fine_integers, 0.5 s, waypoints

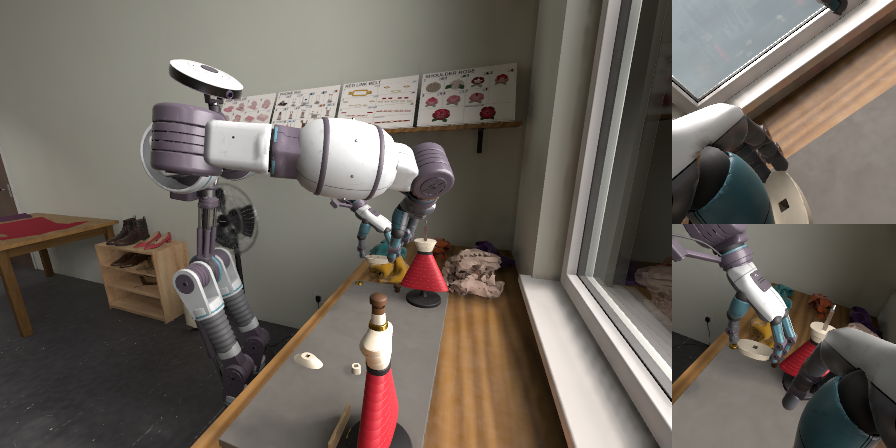R 677 -357 1118, -29 7 -95, 26 97 -1, 32, tips 21 22 153, 22 94 155, 9 55 93. L 628 -129 1017, 0 0 -100, -95 31 0, 81, tips 21 -7 154, 30 -108 154, 5 -108 154. Base. Camera 639 -1113 1378, -14 96 -25, 99 14 -4
67657,-35694,111829,-3734,-28111,-485,3197,2115,2168,15309,2188,9356,15480,873,5454,9265,62784,-12940,101749,-18416,25445,15,8123,2124,-654,15351,3029,-10818,15447,510,-10818,15443,0,0,0

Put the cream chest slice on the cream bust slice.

67641,-35685,111775,-3733,-28107,-478,3207,2100,2184,15309,2184,9281,15477,872,5442,9214,76113,-6897,116373,-18930,25065,40,6629,2146,-1911,15373,2998,-9997,15528,556,-10402,15421,-12,-5,3
